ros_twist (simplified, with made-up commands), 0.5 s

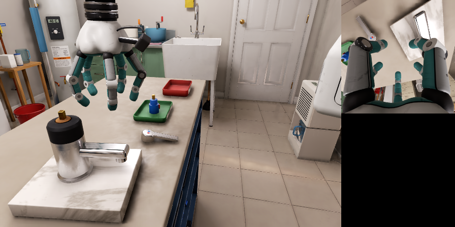R 530 234 169, 4 2 -100, 76 65 4, 86, tips 0 -51 147, 49 -15 147, 30 41 147, -30 41 147, -48 -16 147. Base. Camera 150 504 333, 56 -71 -43, -79 -61 -1

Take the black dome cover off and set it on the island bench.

twist: {linear: {x: -0.003, y: 0.181, z: 0.059}, angular: {x: -0.03, y: 0.06, z: -0.68}}
gripper: {position: 0.086}
thumb: {thumb_x: 0.000, thumb_y: 0.000, thumb_z: 0.000}
index: {index_x: 0.000, index_y: 0.000, index_z: 0.000}
middle: {middle_x: 0.000, middle_y: 0.000, middle_z: 0.000}
ring: {ring_x: 0.000, ring_y: 0.000, ring_z: 0.000}
little: {little_x: 0.000, little_y: 0.000, little_z: 0.000}
cmd_vel: {linear: {x: 0.000, y: 0.000}, angular: {z: 0.000}}
